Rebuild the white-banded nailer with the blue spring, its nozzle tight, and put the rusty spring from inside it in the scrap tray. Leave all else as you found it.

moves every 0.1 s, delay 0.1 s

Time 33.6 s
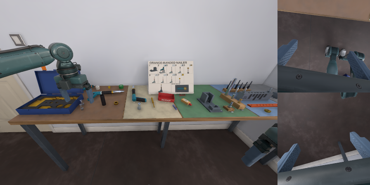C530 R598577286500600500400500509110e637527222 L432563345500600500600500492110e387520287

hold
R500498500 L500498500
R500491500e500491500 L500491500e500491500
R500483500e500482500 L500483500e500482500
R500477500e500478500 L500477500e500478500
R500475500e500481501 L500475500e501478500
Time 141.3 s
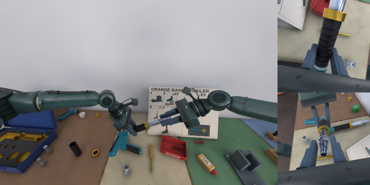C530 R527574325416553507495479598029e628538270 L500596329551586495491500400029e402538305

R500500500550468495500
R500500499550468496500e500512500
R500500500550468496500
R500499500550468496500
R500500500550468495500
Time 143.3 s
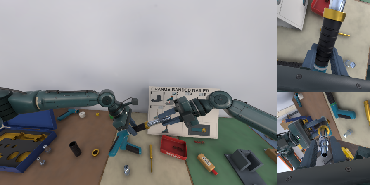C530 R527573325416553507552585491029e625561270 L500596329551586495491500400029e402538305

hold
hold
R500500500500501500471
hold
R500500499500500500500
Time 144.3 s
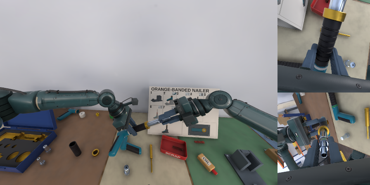C530 R527573326416553507549582471021e626559270 L500596329551586495491500400029e402538305

R500499500452531504500
R500499499452531504500e503487500
R500500499452531504500
R500500500451532504500
R501500500451532504500
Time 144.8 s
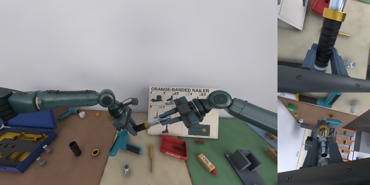C530 R527573325416553507504520402021e627554270 L500596329552586495491500400029e402538305

R501500500452531504500e502490499
R500500500452531504500
R500500500451532504500e502486500
R500500500451532504500
R501499500452531504500
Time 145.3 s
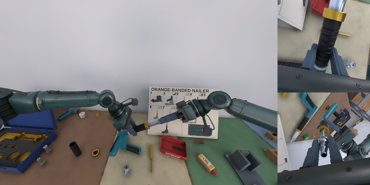C530 R527573325415553507455436438021e628548270 L500596329552586495491500400029e402538305

R501499500452531504500
R501500500451531504500e501487500
R501500500451531503500
R501500500451531503500
R500500500452531503500
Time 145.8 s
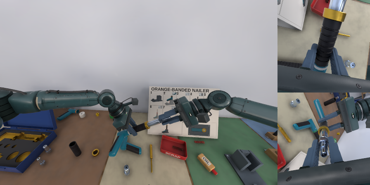C530 R527573326415553507454421541021e628542270 L500596329552585495491499400029e402538305

R501500499452531504500e499487500
R501500499451531504500
R501500500451531504500
R500500500451531504500e498485501
R500499500451531504500
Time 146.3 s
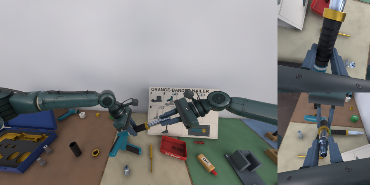C530 R527574326415553507503491600021e628536271 L500597329551586495491499400029e402538305

R501499499455529503500
R501499499472518502500
hold
R501500500498501500500
hold
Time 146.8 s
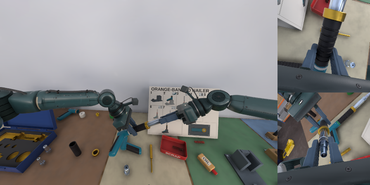C530 R527573326415553507534542584021e627532271 L500596329551586495491500400029e402538305

hold
R501500499515491498510
R501500499530481497508
R500500499540474496500e501510500
R500500500547470496500
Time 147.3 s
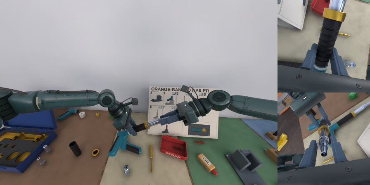C530 R527573325416553507518515597029e628535270 L500596329551586495491500400029e402538305

R500500500550468496500
R500500500550468495500e501513500
R500500500550468495500
R499500499550468496500
R500500500549468496500e500511500
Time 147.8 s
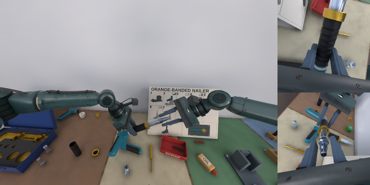C530 R527574326416553508463432563029e628543270 L500596329551586495491500400029e402538305

R500500500550468495500
R500499500550468495500
R500500499550468496500e499509500
R500500500550468496500
R500500500550468495500
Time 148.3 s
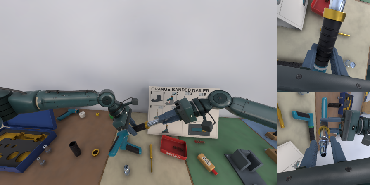C530 R527573326415553508449425458029e628548270 L500596329551586495491500400029e402538305

R499500499550468495500
R499500500550468496500
R500500500550468496500e498507501
R500500500550468495500
R500500499550468495500
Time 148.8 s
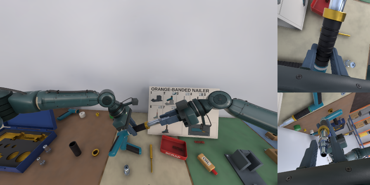C530 R527573326416553508493503400029e627553270 L500596329551586495491500400029e402538305

R500500499550468496500
R500500500550468496500
R500500500550468495500e497507501
R500500500550468495500
R500500499546470496500
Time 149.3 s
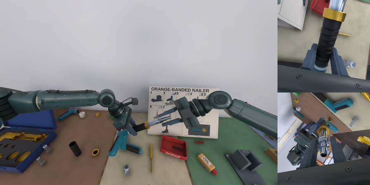C530 R527573326416553508545577455029e626559270 L500596329551586495491500400029e402538305

R500500500529481498500
hold
R500499500502499500500
hold
hold
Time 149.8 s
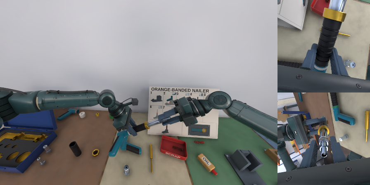C530 R527573326416553507553585496029e625561270 L500596329551586495491500400029e402538305

R500500499500501500471
hold
hold
hold
R500500500496502500500
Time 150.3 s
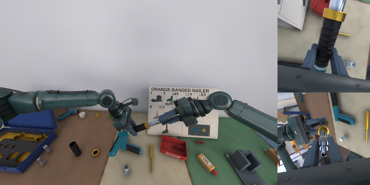C530 R527574325416553508553585496021e625561270 L500596329551586495491500400029e402538305

R500500500480512502500
R500500500463523503500e502491501
R500500500456528504500
R500500500454529504500
R500500500454530504500e502489501
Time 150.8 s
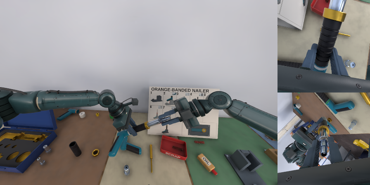C530 R527574326415553507533562429021e626558270 L500596329551586495491499400029e402538305

R500500500454530503500
R500499500454530504500
R500500500454530504500
R500500500454530504500e502488500
R500500500453530504500
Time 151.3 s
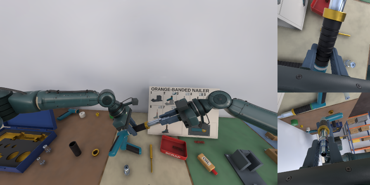C530 R527573326415553507480482404021e627552270 L500596329551586495491500400029e402538305

R500500500454530504500
R500501500454529503500
R500500499454529503500e501487501
R500500499454530504500
R500500499454530504500
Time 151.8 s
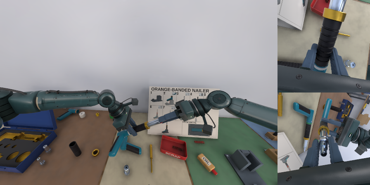C530 R527573326415553507447419473021e628547270 L500596329552586495491500400029e402538305

R500500500454530504500
R500500500453530503500e501486501
R500500500456528503500
R500500500467521502500 L499498500
R501500499478514502500
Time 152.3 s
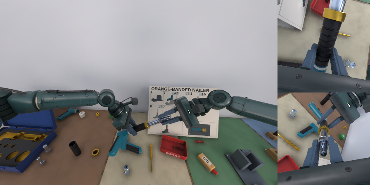C530 R526573326416553508462431562021e628541270 L500595329552585495491500400029e402538305

R501500499483511501500
R500500500484510501500
R500500500484509501500
R500500500484510501500
R501499499484510501500e500492500
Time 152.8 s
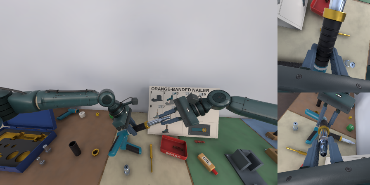C530 R526573326415553508478453586021e628539271 L500595329551586495491499400029e402538305

R501499499485509501500
R500500499489507501500
R500501500492505500500
R501499500494504500500
R501499500494504501500
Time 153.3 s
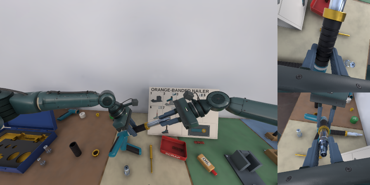C530 R527574326416553508490470595021e628539271 L500597329551586494491499400029e402538305

R501499500494503501500
R500499500494503500500
R500500500495504500500
R500500499495504501500
R501500499495503501500
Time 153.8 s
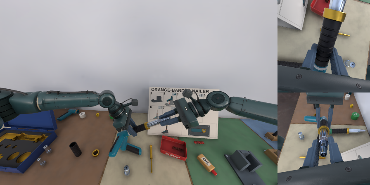C530 R526574326416553508496480598021e628538271 L500597329551586495491499400029e402538305

R501499500495503500500
R501499500494504500500
R500500500494504500500
R500500500491506501500
R500499500487508501500
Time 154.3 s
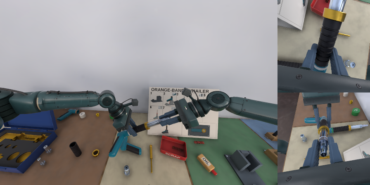C530 R526575326416553507504492600020e628537271 L500597329551586495491500400029e402538305

R501499499485510502500
R500500499484510502500
R500500499485510501500e499493500
R501499500484510501500
R501499500483511502500
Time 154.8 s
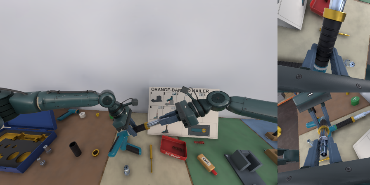C530 R526574325416553507521520596019e628534271 L500596328551586493490498401029e402538305

R500500500506497500500 L499498500501499500500
L499499500
hold
hold
hold
R500500499500500500514
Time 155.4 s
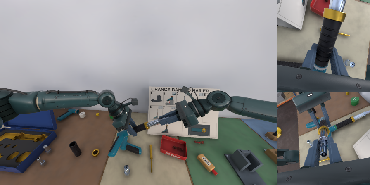C530 R526574325415553508519515597018e628535271 L499596328551586494491499400029e402538305

hold
hold
hold
R508495499
R523485498
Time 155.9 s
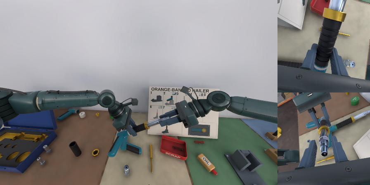C530 R527574325416553508519515597032e628535269 L499596329551586494491499400029e402538305

R533478497 L489496504500500503500
R536477496 L468492511500499507500
R536478497 L452489518500498509500
R537477497e508496478 L448488519500498509500e481490483
R539477497 L449489519500498509500e483490484
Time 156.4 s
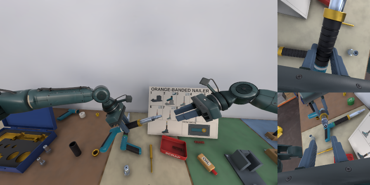C530 R545562324416553508519515597032e634534256 L485594334542590495493498400029e395535300

R540477497 L449492519500498510500e486494486
R531482498 L449496519500498510500e489495488
R514492499 L450501519500498510500e491497490
L450505519500498509500e492499491
R499500500 L450510519500498509500e493503493
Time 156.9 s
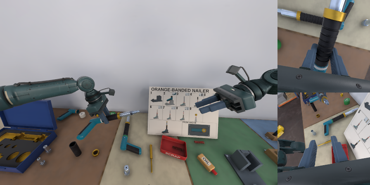C530 R560554323416553508519515597032e636534250 L457592344526597497497498400029e389533293

L452514518501498509500e495504495
L453519518501497509500e497503497
L453522518501497509500e498504498
L453522517501498509500e500505501
L457524515501498509500e501506502
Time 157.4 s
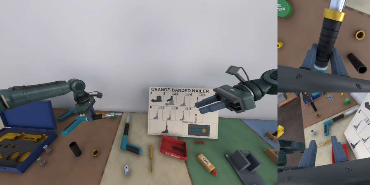C530 R560554323416553508519515597032e636534250 L431603354510600499501499400029e387536291

L464526514501498508500
L475529510501499505500
L487531505
L496530501500500501500
L500527500
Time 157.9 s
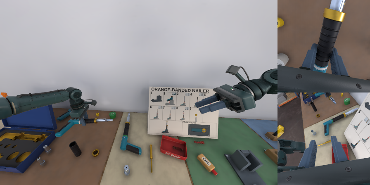C530 R560554323416553508519515597032e636534250 L416619359500600500503500400029e389542293

L501521500
L501514500
L500507500
hold
hold
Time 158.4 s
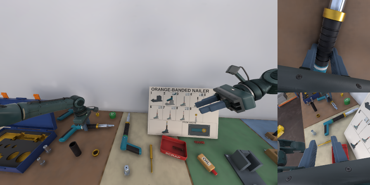C530 R560554323416553508519515597032e636534250 L416629359499600500503500400029e390545295

hold
L501500499499500499523
hold
L500501499
hold
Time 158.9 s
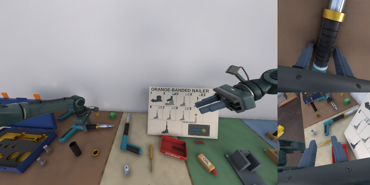C530 R560554323416553508519515597032e636534250 L416629359500600500503500400052e390545295

hold
hold
L500489500
L500469500e494484495
L500454500
L499450500
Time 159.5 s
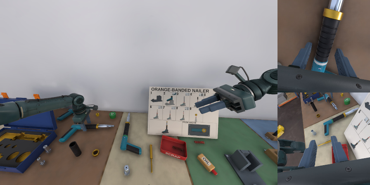C530 R560554323416553508519515597032e636534250 L416620359500600500503500400052e389540293

L499451500
L500451500
L500462499
L499482500
hold
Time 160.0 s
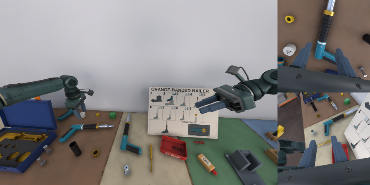C530 R559554323416553508519515597032e636534250 L416596359500600500503500400052e387534291

hold
L501500500
hold
hold
hold
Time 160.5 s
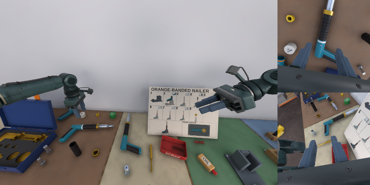C530 R560554323416553508519515597032e636534250 L416596359500600500503500400052e387534291

hold
hold
hold
hold
hold
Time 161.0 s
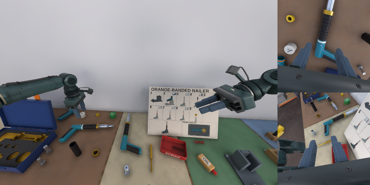C530 R560554323416553508519515597032e636534250 L416596359500600500503500400052e387534291

hold
hold
hold
hold
hold
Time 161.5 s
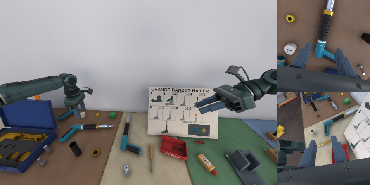C530 R560554323416553508519515597032e636534250 L416596359500600500503500400052e387534291

done
